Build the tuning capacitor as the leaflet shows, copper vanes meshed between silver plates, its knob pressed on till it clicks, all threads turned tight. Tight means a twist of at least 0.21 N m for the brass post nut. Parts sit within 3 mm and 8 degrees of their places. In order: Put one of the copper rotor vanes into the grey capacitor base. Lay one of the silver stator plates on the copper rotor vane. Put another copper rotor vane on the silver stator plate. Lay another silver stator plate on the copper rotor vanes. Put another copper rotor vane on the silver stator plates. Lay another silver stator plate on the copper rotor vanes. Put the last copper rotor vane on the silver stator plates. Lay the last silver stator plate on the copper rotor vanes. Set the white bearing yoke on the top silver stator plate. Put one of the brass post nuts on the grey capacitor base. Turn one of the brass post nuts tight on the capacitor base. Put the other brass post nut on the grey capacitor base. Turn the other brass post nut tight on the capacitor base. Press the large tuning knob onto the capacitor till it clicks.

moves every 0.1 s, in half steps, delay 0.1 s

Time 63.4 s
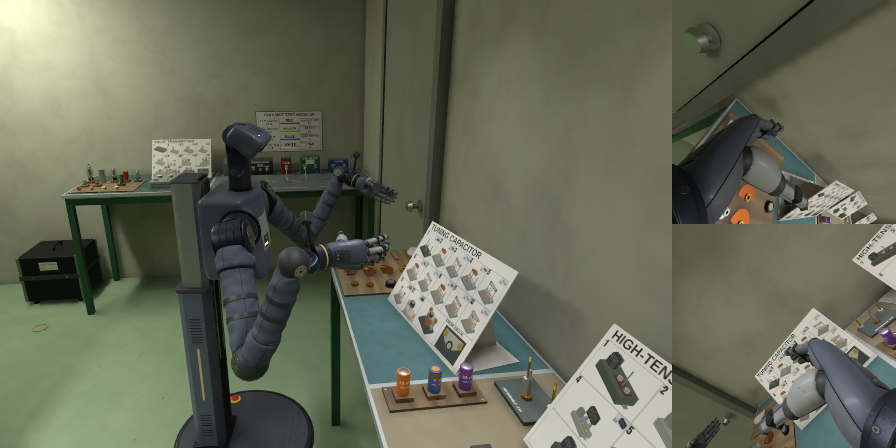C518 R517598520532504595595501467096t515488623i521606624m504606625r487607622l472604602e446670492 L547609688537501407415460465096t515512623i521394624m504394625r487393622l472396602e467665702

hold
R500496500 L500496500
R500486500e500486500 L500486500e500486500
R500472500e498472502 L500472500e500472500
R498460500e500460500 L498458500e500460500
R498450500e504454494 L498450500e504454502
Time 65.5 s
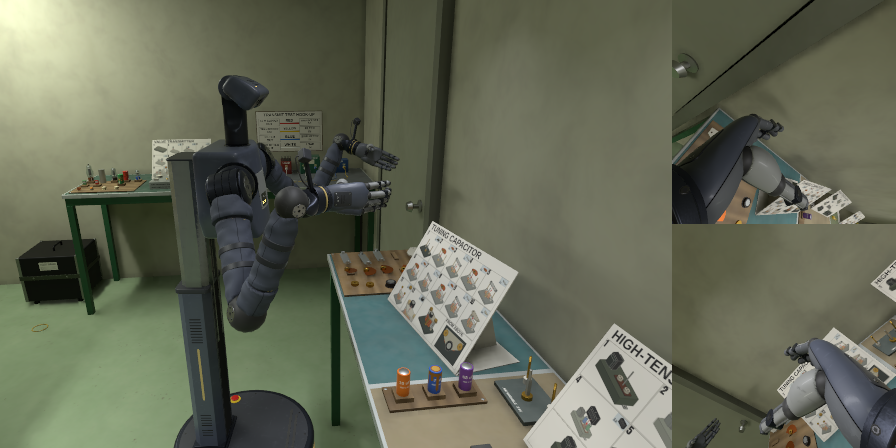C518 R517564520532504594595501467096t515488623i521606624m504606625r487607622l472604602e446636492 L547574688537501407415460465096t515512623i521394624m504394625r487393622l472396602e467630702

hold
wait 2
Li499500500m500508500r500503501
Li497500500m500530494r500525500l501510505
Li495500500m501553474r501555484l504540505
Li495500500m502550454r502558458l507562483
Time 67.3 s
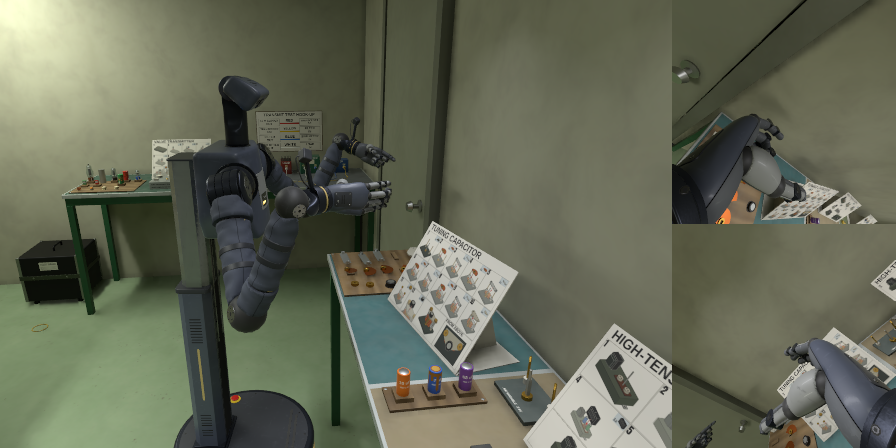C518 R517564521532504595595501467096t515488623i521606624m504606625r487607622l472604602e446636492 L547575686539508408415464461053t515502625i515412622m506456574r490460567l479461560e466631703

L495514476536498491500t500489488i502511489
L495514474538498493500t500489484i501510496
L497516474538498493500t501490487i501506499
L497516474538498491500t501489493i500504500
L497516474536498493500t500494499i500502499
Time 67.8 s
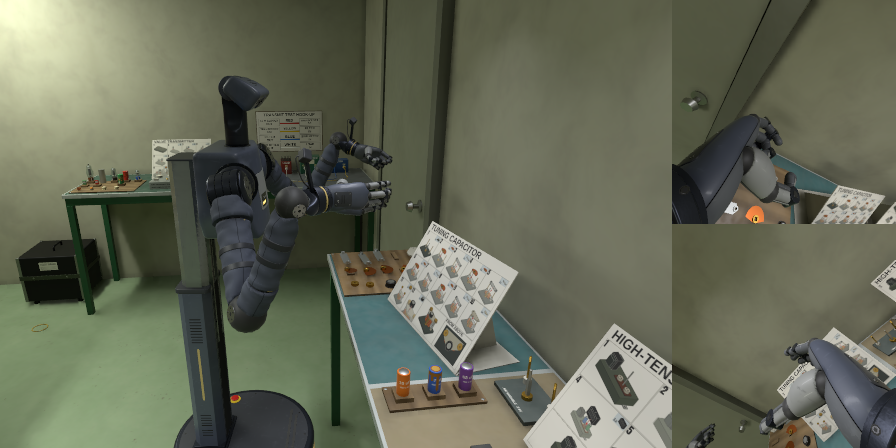C518 R517563520532504595595501467096t515488623i521606624m504606625r487607622l472604602e446636492 L546580680542532415415483451029t516486611i517428608m506456574r490460567l479461560e462630706

L495516472536500493500t500493498i502510496m500500498r500500498l500500498
L495516472538502493500t500498499i500501500m500501500r501500500l500500499
L497516472538502493500m500500501
L497516474538502495500t501500500m500500501
L497518472538502495500t501499500
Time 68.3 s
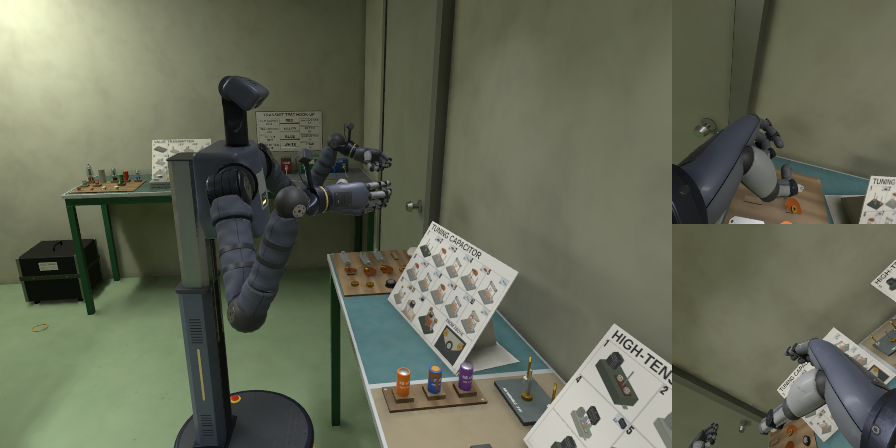C518 R517563520532504595595501467096t515488623i521606624m504606625r487607622l472604602e446636492 L545586673546559433414509449017t516476606i517433607m506457574r490460566l478461559e460628710

L495518472538502495500i500499500
L495516472538504495500
L497516472536504497500
L497518472536504497500
L497520470538504497500
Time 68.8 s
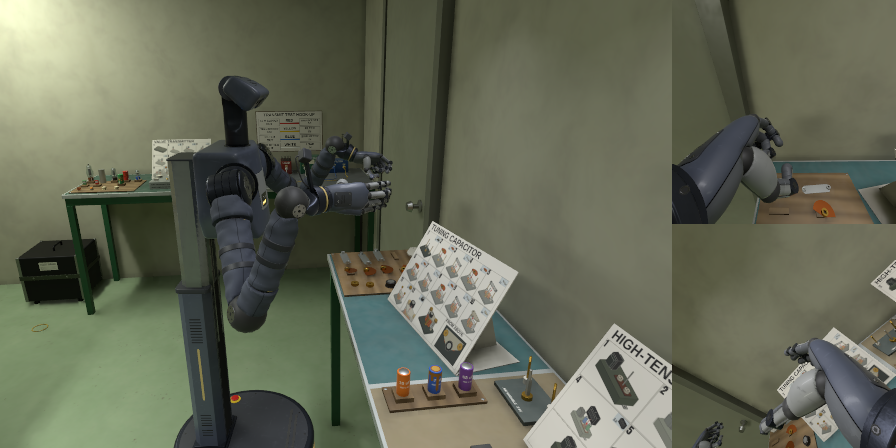C518 R517563520532504595595501467096t515488623i521606624m504606625r487607622l472604602e446636492 L544592666547577456414529459017t517475606i517431608m506456574r491460566l479461559e462624713

L497522470538504497500
L497524468538506499500
L495532464538508501500
L493546456536508501500
L493562452532508499500
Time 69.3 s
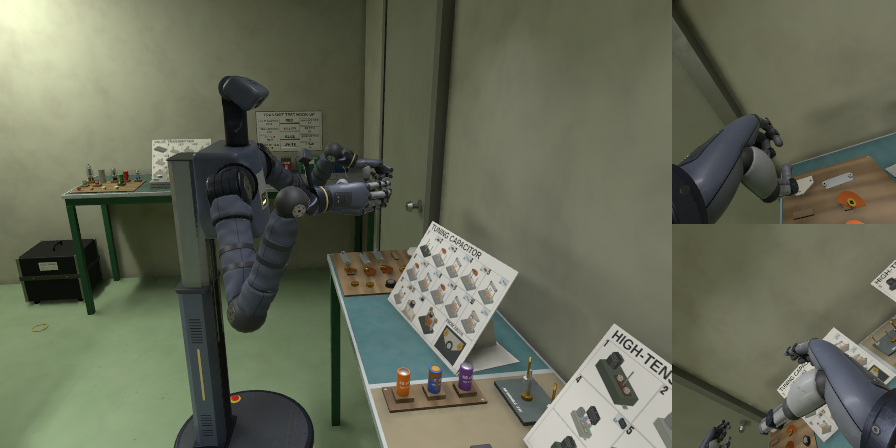C518 R517563520532504595595501467096t515488623i521606624m504606625r487607622l472604602e446636492 L544599659546587484413542476017t517475606i517431608m506456574r491460566l479461559e467620713

L491580450522508501500
R498500500 L483592450508504504500
L471596459496498508500
L459594469486494512500
L449590479483488519500
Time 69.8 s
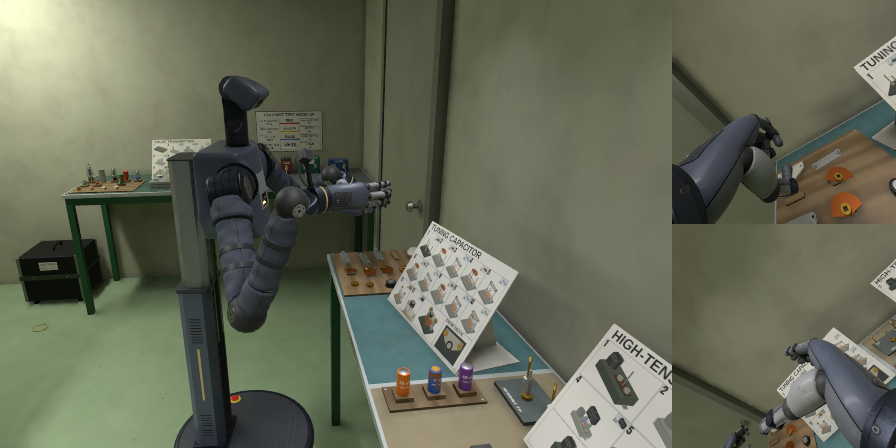C518 R517564520532504595595502467096t515488623i521606624m504606625r487607622l472604602e446636492 L539621646543590496410543487017t517475606i517431608m506456574r491460566l479461559e463629707

L442586486481482523500e450536485
L440580492481480525500e452530487
L440574496483478527500e452528485
L440572498483478529500e451526483
L442572498485480526500e450522487
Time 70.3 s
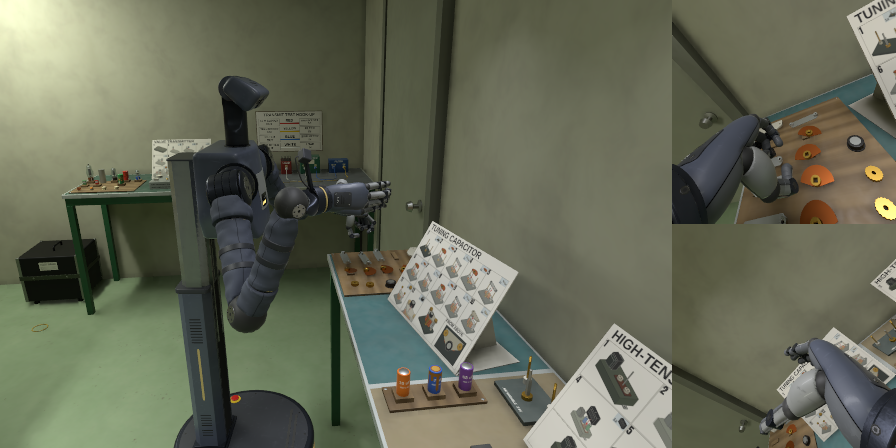C518 R517564520532504595595501468096t515488623i521606624m504606625r487607622l472604602e446636492 L525642642528595486408523469017t517475606i517431608m506456574r491460566l479461559e449639703

R500500500 L446572498487480524500e452518489
L456568499491484520500
L474560499494490514500
L488548500
L496526500
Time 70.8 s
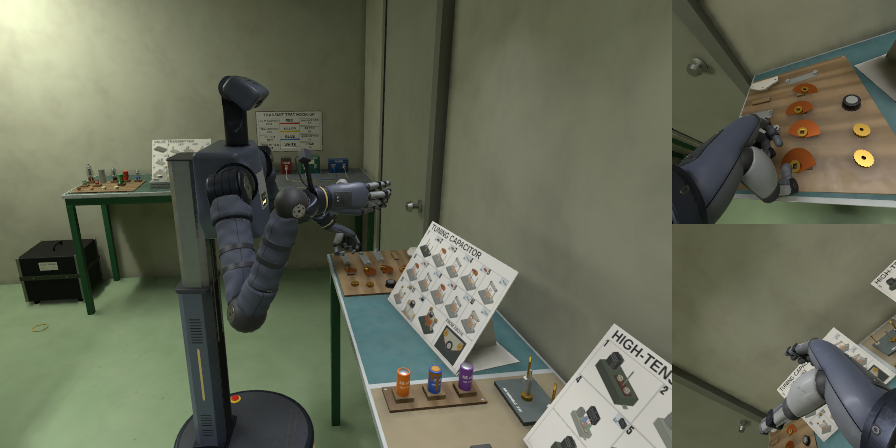C518 R517563520532504595595501467096t515488623i521606624m504606625r487607622l472604602e446636492 L510662641510597477413497451017t517475606i517431608m506456574r491460566l479461559e436643700

L498510500
L500502500
hold
hold
L502512498498500498500
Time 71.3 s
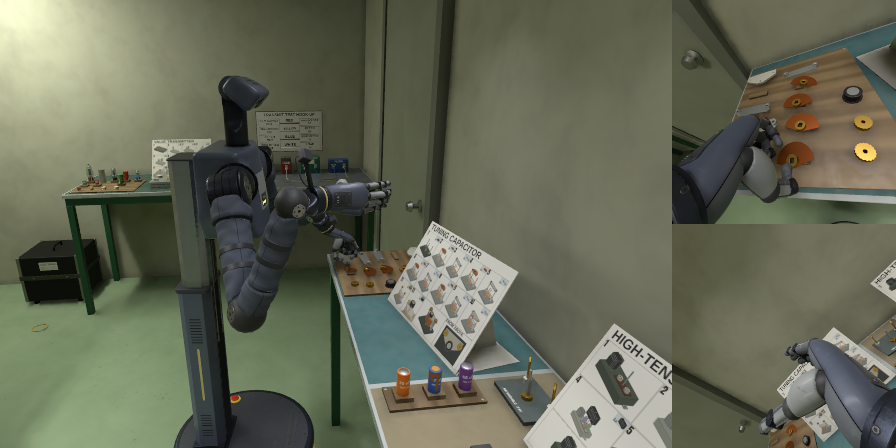C518 R517564520532504595595501467096t515488623i521606624m504606625r487607622l472604602e446636492 L510666641509597477413497451017t517475606i517431608m506456574r491460566l479461559e434643700

L502524498496500498500
L502528498496502498500
L504528500496502496500
L502528500
L500528500
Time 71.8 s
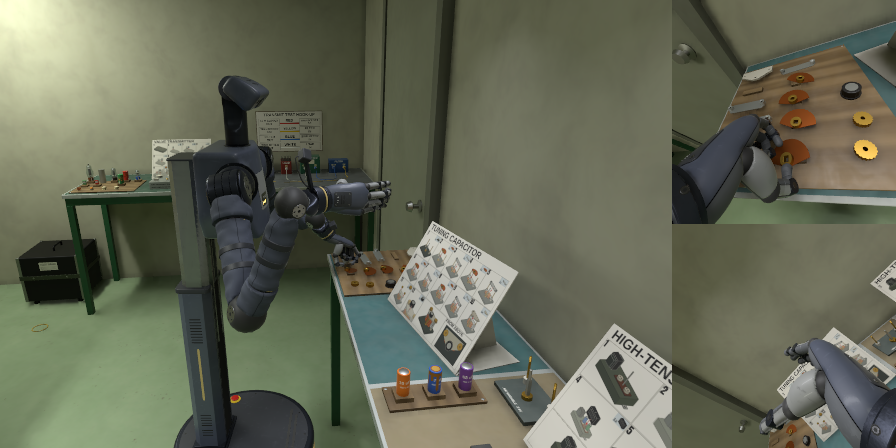C518 R517564520532504595595501467096t515488623i521606624m504606625r487607622l472604602e446636492 L511673641511596474412497452017t517475606i517431608m506456574r491460566l479461559e431643701

L498522500
L498516500
hold
hold
L500502500t500496501i500503501
Li500504501
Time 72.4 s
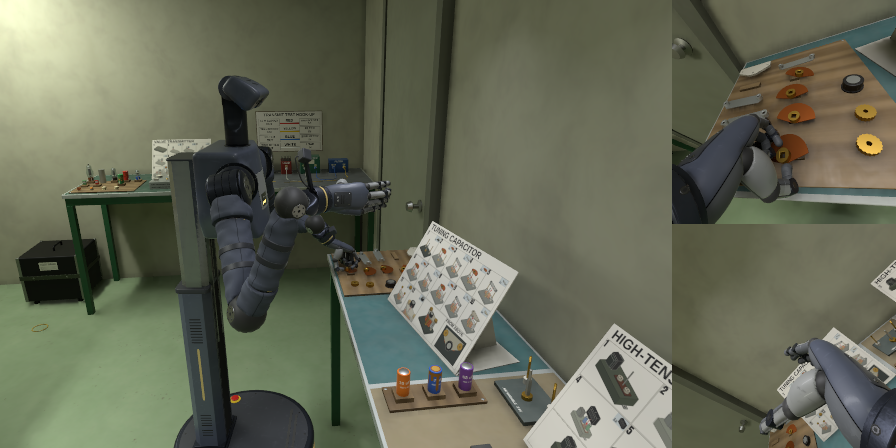C518 R517563520532504595595501467096t515488623i521606624m504606625r487607622l472604602e446636492 L510677641512596474413497452017t517475606i517431607m506456574r491460566l479461559e429643701

Lt500496500i500504501
Lt500501500i501505501
Lt500502499i501505500
Li501505500
Li500502500
